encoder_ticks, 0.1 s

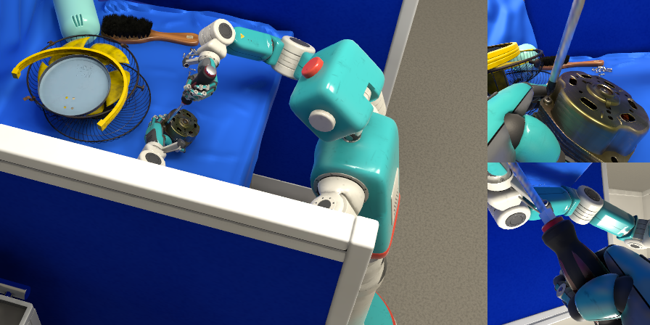R joints 81 38 -42 88 -45 66 6, 417 -27 210, 46 85 26, -70 53 -49, 0, tips 10 30 78, 14 33 80, 3 28 77, -8 31 78, -18 32 70. L joints 70 6 -32 53 93 -69 -14, 456 -51 39, -38 -68 -62, -72 64 -26, 63, tips 10 17 75, 14 -71 81, 2 -71 82, -8 -72 79, -19 -66 69. Torso joints 165. Camera 67 981 1457, 12 -57 -81, -96 -27 4
2966,2483,1574,3047,1537,2795,2118,0,10,30,78,14,33,80,3,28,77,-8,31,78,-18,32,70,2850,2121,1681,2648,3108,1266,1889,63,10,17,75,14,-71,81,2,-71,82,-8,-72,79,-19,-66,69,165

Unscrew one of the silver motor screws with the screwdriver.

2887,2600,1544,3277,1440,2410,2269,0,15,54,62,12,15,68,3,27,77,-8,32,77,-19,30,70,2848,2121,1681,2651,3107,1267,1891,63,9,12,77,14,-56,84,3,-64,83,-8,-72,79,-19,-66,69,165
